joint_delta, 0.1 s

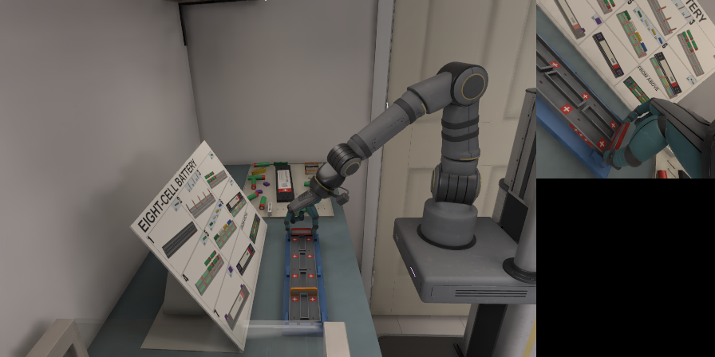R joints 107 -2 121 125 -25 20 36, 463 88 899, 0 -2 -100, 100 -1 0, 33, tips 14 7 104, 13 69 105, 5 37 53. Torso joints 461. Base. Camera 461 853 1389, 9 -91 -41, -100 -8 -6

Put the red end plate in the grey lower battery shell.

R498501500500497502503485t501513499i501487498m500500500
